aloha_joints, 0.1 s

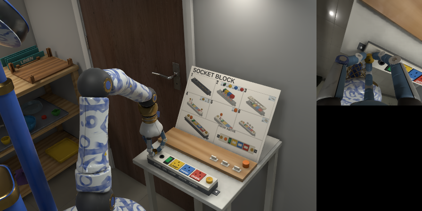R joints -48 21 -15 112 6 48 108, 397 242 56, 1 0 -100, 22 -98 1, 18, tips 0 -16 146, 13 9 146, -17 9 146. Torso joints 494. Base. Camera -102 -731 934, 41 75 -52, 84 -53 -10
[-0.844, 0.359, -0.255, 1.958, 0.106, 0.830, 1.888, 0.13, 0.000, -0.016, 0.146, 0.013, 0.009, 0.146, -0.017, 0.009, 0.146, 0.494, 0.000, 0.000, 0.000]

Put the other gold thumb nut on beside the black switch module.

[-0.929, 0.376, -0.360, 1.952, 0.158, 0.841, 2.357, 0.02, 0.000, -0.012, 0.144, 0.006, 0.007, 0.142, -0.010, 0.005, 0.143, 0.494, 0.000, 0.000, 0.000]
